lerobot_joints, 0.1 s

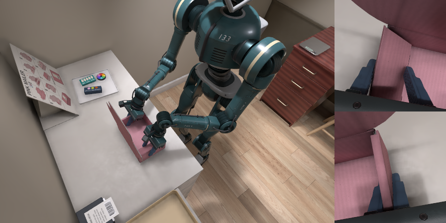R joints 14 4 -27 90 -5 -76 30, 508 -115 22, 48 -4 -88, -5 -100 1, 9. L joints 20 4 -30 90 3 -84 27, 516 92 54, 42 -2 -91, -5 -100 -1, 48. Torso joints 468. Base. Camera 737 460 977, -39 -44 -81, -79 61 5
{"right_j1.pos": 14.0, "right_j2.pos": 4.0, "right_j3.pos": -26.9, "right_j4.pos": 90.2, "right_j5.pos": -5.1, "right_j6.pos": -76.3, "right_j7.pos": 30.5, "right_grip.pos": 8, "left_j1.pos": 20.5, "left_j2.pos": 4.4, "left_j3.pos": -29.7, "left_j4.pos": 90.3, "left_j5.pos": 2.6, "left_j6.pos": -83.9, "left_j7.pos": 26.8, "left_grip.pos": 43, "t1.pos": 468.3, "forward.pos": 0.0, "left.pos": 0.0, "turn_left.pos": 0.0}

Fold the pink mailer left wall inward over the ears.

{"right_j1.pos": 13.5, "right_j2.pos": 3.9, "right_j3.pos": -27.3, "right_j4.pos": 89.2, "right_j5.pos": -6.7, "right_j6.pos": -74.6, "right_j7.pos": 31.5, "right_grip.pos": 6, "left_j1.pos": 18.8, "left_j2.pos": 5.4, "left_j3.pos": -29.8, "left_j4.pos": 89.9, "left_j5.pos": 1.8, "left_j6.pos": -80.0, "left_j7.pos": 27.1, "left_grip.pos": 36, "t1.pos": 467.7, "forward.pos": 0.0, "left.pos": 0.1, "turn_left.pos": 0.0}
